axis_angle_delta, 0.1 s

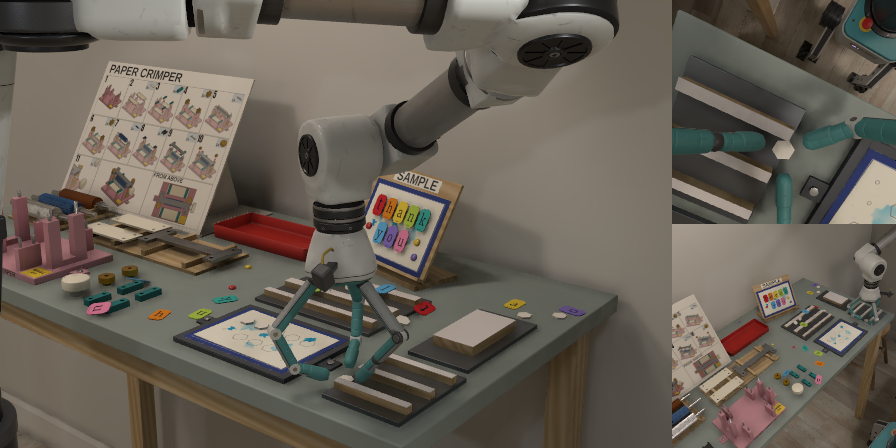R 404 -164 -7, 0 -5 -100, 3 100 -5, 38, tips 0 -25 168, 22 12 168, -22 13 168. Base. Camera -344 -830 510, 71 64 -29, 67 -74 0

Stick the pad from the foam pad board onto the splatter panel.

position: 0.0 0.0 1.8; rotation: -0.64 0.63 -0.43 0.1; gripper: 2.9; thumb: 0.0 0.3 -0.1; index: -0.4 -0.2 -0.2; middle: 0.4 -0.2 -0.2
